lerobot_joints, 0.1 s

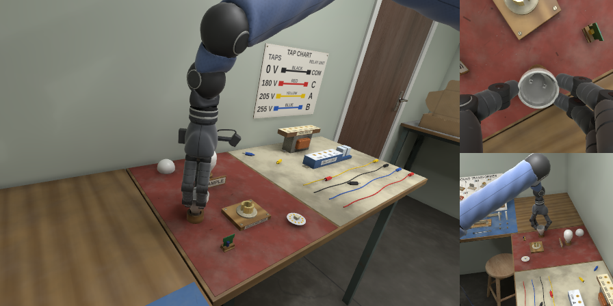R joints 114 4 -124 94 -56 22 54, 762 110 78, 0 0 -100, -57 82 0, 47, tips 0 -35 176, 15 35 178, -15 35 178. Torso joints 642. Base. Camera 432 504 405, 50 -78 -39, -81 -58 12
{"j1.pos": 114.2, "j2.pos": 3.5, "j3.pos": -124.4, "j4.pos": 93.5, "j5.pos": -56.2, "j6.pos": 22.0, "j7.pos": 54.1, "grip.pos": 31, "thumb_x.pos": 0.0, "thumb_y.pos": -34.5, "thumb_z.pos": 176.2, "index_x.pos": 15.2, "index_y.pos": 35.5, "index_z.pos": 177.9, "middle_x.pos": -15.2, "middle_y.pos": 34.8, "middle_z.pos": 177.9, "t1.pos": 641.9, "forward.pos": 0.0, "left.pos": 0.0, "turn_left.pos": 0.0}

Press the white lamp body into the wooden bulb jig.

{"j1.pos": 115.4, "j2.pos": 3.5, "j3.pos": -124.5, "j4.pos": 93.9, "j5.pos": -56.0, "j6.pos": 23.0, "j7.pos": 54.4, "grip.pos": 21, "thumb_x.pos": 0.0, "thumb_y.pos": -15.5, "thumb_z.pos": 170.2, "index_x.pos": 15.2, "index_y.pos": 20.5, "index_z.pos": 174.7, "middle_x.pos": -15.2, "middle_y.pos": 19.2, "middle_z.pos": 174.6, "t1.pos": 642.1, "forward.pos": 0.1, "left.pos": 0.0, "turn_left.pos": 0.0}
